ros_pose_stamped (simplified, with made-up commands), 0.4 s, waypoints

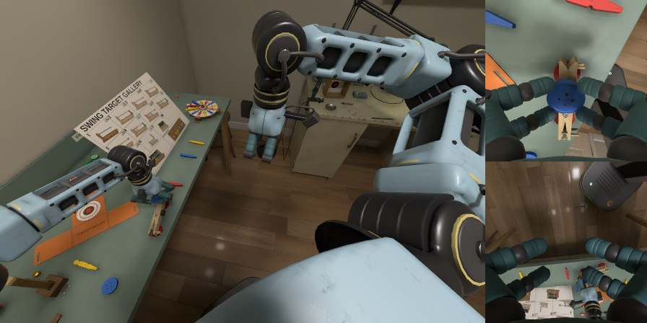R 334 -233 317, 0 0 -100, -64 77 0, 35, tips 19 -26 110, 19 26 110, -19 26 110, -19 -26 110. L 532 58 48, 0 0 -100, -47 -88 0, 20, tips 19 18 108, 19 -18 108, -19 -19 108, -19 18 108. Base. Head -32 50. Camera 119 -42 620, 54 -34 -77, -53 -85 0
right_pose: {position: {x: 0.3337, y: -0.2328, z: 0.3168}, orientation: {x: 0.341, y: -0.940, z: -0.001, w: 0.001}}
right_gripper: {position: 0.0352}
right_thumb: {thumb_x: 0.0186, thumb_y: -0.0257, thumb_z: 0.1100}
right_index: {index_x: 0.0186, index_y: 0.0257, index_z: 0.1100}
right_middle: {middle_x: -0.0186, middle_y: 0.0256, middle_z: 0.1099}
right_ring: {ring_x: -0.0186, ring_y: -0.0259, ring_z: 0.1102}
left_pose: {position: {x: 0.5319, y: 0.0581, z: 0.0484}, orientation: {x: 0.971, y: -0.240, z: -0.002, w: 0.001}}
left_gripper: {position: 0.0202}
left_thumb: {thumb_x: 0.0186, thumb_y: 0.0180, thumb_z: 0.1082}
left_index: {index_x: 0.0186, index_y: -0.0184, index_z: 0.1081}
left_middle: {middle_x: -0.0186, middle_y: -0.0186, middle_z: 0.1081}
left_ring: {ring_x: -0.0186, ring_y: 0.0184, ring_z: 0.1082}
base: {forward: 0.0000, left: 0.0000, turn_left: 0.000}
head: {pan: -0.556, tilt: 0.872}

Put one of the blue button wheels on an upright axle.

right_pose: {position: {x: 0.3337, y: -0.2326, z: 0.3168}, orientation: {x: 0.341, y: -0.940, z: -0.001, w: 0.001}}
right_gripper: {position: 0.0353}
right_thumb: {thumb_x: 0.0186, thumb_y: -0.0262, thumb_z: 0.1093}
right_index: {index_x: 0.0186, index_y: 0.0261, index_z: 0.1094}
right_middle: {middle_x: -0.0186, middle_y: 0.0259, middle_z: 0.1098}
right_ring: {ring_x: -0.0186, ring_y: -0.0268, ring_z: 0.1100}
left_pose: {position: {x: 0.5331, y: 0.0558, z: 0.0368}, orientation: {x: 0.971, y: -0.240, z: -0.001, w: 0.001}}
left_gripper: {position: 0.0054}
left_thumb: {thumb_x: 0.0186, thumb_y: 0.0169, thumb_z: 0.1080}
left_index: {index_x: 0.0186, index_y: -0.0159, index_z: 0.1069}
left_middle: {middle_x: -0.0186, middle_y: -0.0161, middle_z: 0.1069}
left_ring: {ring_x: -0.0186, ring_y: 0.0158, ring_z: 0.1069}
